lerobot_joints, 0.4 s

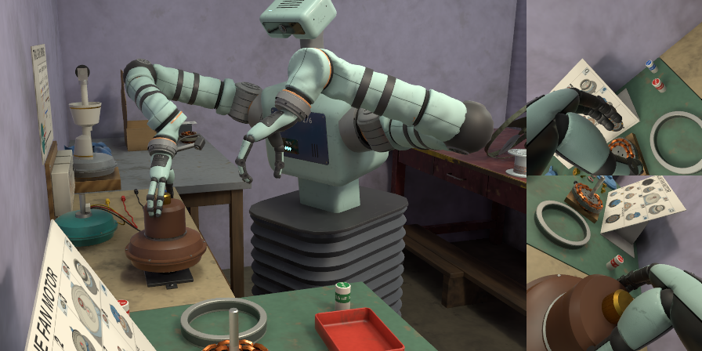R joints 107 57 -94 114 -124 53 -140, 497 -45 160, 0 0 -100, 78 63 0, 81, tips 14 -15 102, 18 94 102, 3 93 102. L joints 71 84 -34 115 112 -94 63, 497 274 289, 0 0 -100, -97 26 0, 46, tips 13 -10 105, 20 -68 105, 5 -69 105. Torso joints 224. Base. Camera 1165 979 527, -67 -70 -24, -72 69 0
{"right_j1.pos": 106.6, "right_j2.pos": 57.2, "right_j3.pos": -93.8, "right_j4.pos": 114.3, "right_j5.pos": -123.9, "right_j6.pos": 52.8, "right_j7.pos": -140.5, "right_grip.pos": 100, "right_thumb_x.pos": 13.7, "right_thumb_y.pos": -14.5, "right_thumb_z.pos": 101.8, "right_index_x.pos": 18.3, "right_index_y.pos": 94.4, "right_index_z.pos": 102.0, "right_middle_x.pos": 3.5, "right_middle_y.pos": 93.0, "right_middle_z.pos": 102.3, "left_j1.pos": 70.8, "left_j2.pos": 84.5, "left_j3.pos": -34.2, "left_j4.pos": 115.1, "left_j5.pos": 112.3, "left_j6.pos": -93.9, "left_j7.pos": 63.2, "left_grip.pos": 58, "left_thumb_x.pos": 12.9, "left_thumb_y.pos": -9.7, "left_thumb_z.pos": 104.8, "left_index_x.pos": 20.0, "left_index_y.pos": -68.5, "left_index_z.pos": 105.5, "left_middle_x.pos": 5.2, "left_middle_y.pos": -69.1, "left_middle_z.pos": 105.3, "t1.pos": 224.1, "forward.pos": 0.0, "left.pos": 0.0, "turn_left.pos": 0.0}

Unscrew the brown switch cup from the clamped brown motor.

{"right_j1.pos": 106.5, "right_j2.pos": 57.2, "right_j3.pos": -93.8, "right_j4.pos": 114.2, "right_j5.pos": -123.8, "right_j6.pos": 52.8, "right_j7.pos": -140.4, "right_grip.pos": 100, "right_thumb_x.pos": 12.6, "right_thumb_y.pos": -20.0, "right_thumb_z.pos": 98.5, "right_index_x.pos": 18.2, "right_index_y.pos": 100.9, "right_index_z.pos": 96.0, "right_middle_x.pos": 3.4, "right_middle_y.pos": 98.3, "right_middle_z.pos": 100.0, "left_j1.pos": 70.8, "left_j2.pos": 84.4, "left_j3.pos": -34.2, "left_j4.pos": 115.0, "left_j5.pos": 112.3, "left_j6.pos": -93.9, "left_j7.pos": 63.2, "left_grip.pos": 58, "left_thumb_x.pos": 13.0, "left_thumb_y.pos": -8.9, "left_thumb_z.pos": 104.8, "left_index_x.pos": 20.0, "left_index_y.pos": -68.3, "left_index_z.pos": 105.5, "left_middle_x.pos": 5.2, "left_middle_y.pos": -69.3, "left_middle_z.pos": 105.3, "t1.pos": 224.1, "forward.pos": 0.2, "left.pos": -0.1, "turn_left.pos": 0.0}
